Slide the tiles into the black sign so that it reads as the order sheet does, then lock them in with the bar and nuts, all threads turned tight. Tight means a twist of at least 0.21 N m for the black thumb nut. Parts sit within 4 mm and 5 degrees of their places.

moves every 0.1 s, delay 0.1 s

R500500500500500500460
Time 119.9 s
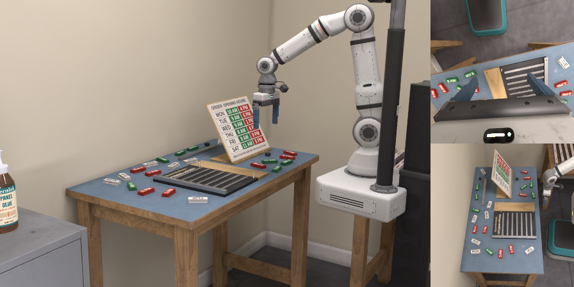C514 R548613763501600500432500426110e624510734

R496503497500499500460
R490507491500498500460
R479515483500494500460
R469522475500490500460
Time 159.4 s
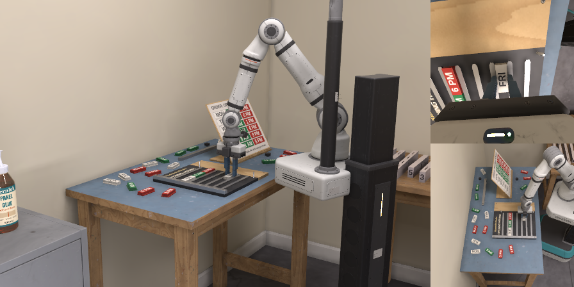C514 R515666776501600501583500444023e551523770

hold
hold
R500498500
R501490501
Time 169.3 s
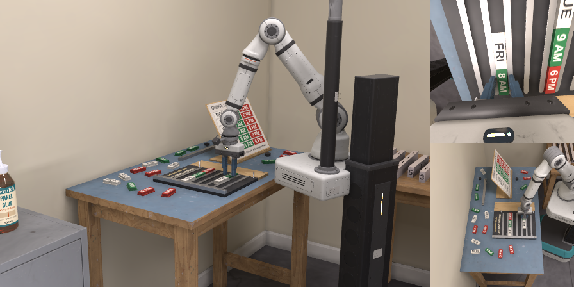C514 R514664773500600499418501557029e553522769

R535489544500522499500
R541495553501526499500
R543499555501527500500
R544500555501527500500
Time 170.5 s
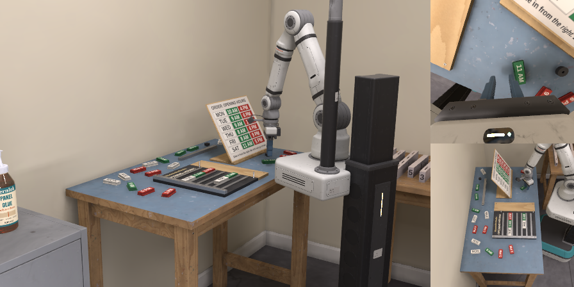C514 R562659832500600499505501600029e583515802

R542500552501525500500
R537501547501523499500
R529502538501518499500
R521504527501513499500
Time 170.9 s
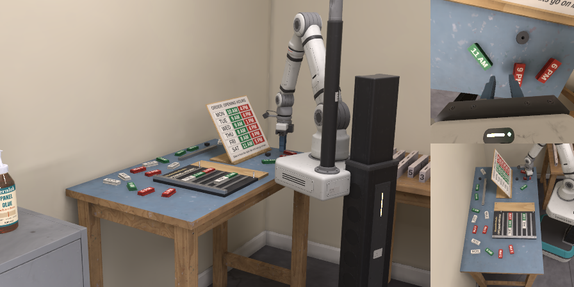C514 R580660854499600499542501591029e595519814

R512503515500508499500
R505502506
hold
hold
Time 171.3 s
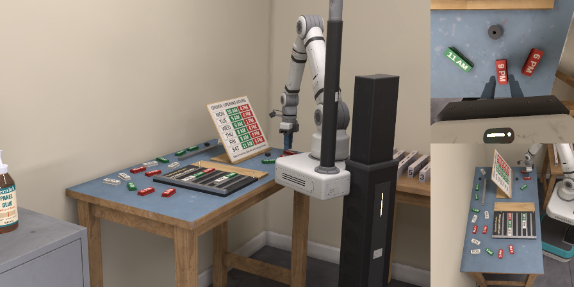C514 R584661859500600499551501586029e596520817

R500505499501500500511
R499511499
R499517499
R499518499
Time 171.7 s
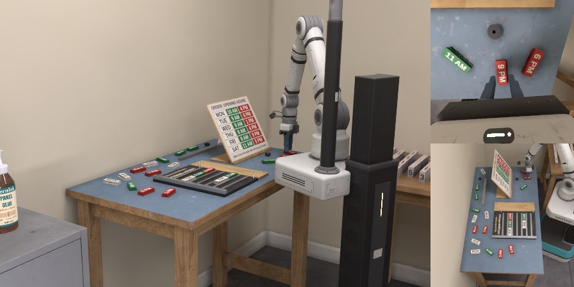C514 R584663859500600500551500586034e595522820

R499515500
R500511500
R500506500
hold
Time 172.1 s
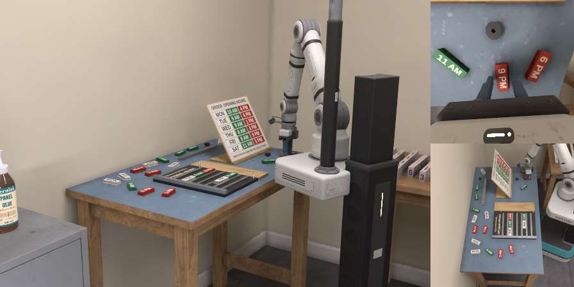C514 R584669859500600500551500586040e594525824

hold
hold
R500500500500500500460
hold
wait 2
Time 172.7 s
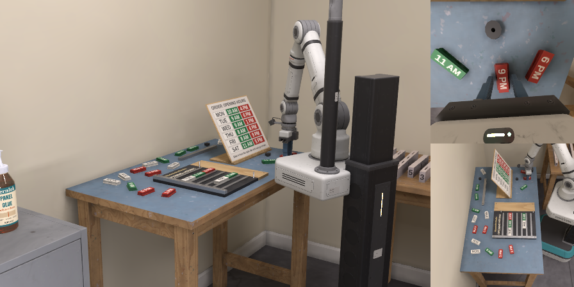C514 R584670859500600500551500586035e594526824

hold
hold
R500494500
R500485500
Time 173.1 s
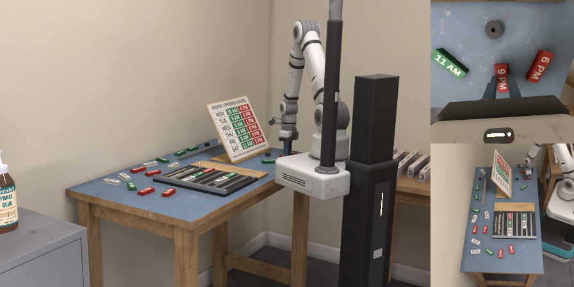C514 R584670859500600500551500586023e594526824

R494475492500494500500
R484470480500484500500
R472474466500475500500
R462485456499471500500
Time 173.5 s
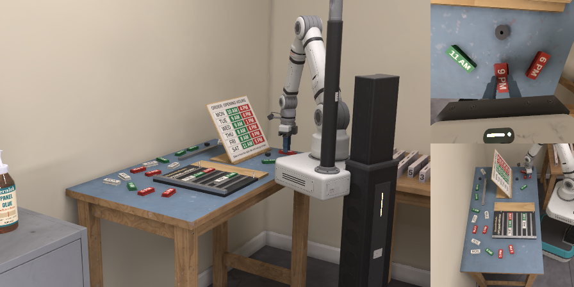C514 R580660854500600501538499592023e593518811

R458495450499469500500
R456499448499468500500
R456500447500468501500
R456500447499469501500
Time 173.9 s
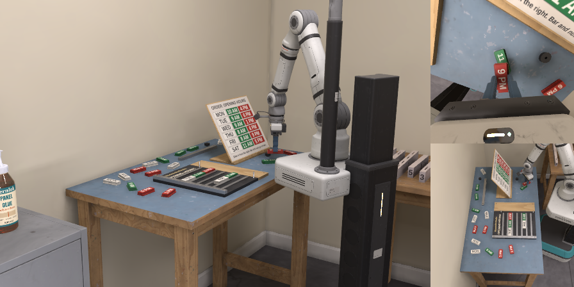C514 R563657834501600500496500600023e583514800

R456500447499469501500
R456500447499469500500
R456500447499469500500
R456501447499469500500
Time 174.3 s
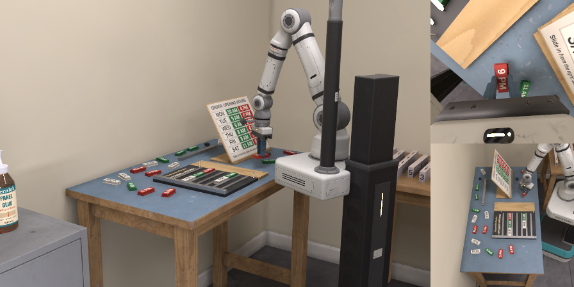C514 R547657816500600501459500591023e576514792

R459505452499470501500
R465511459499474501500
R475516470499480501500
R485518483499485501500
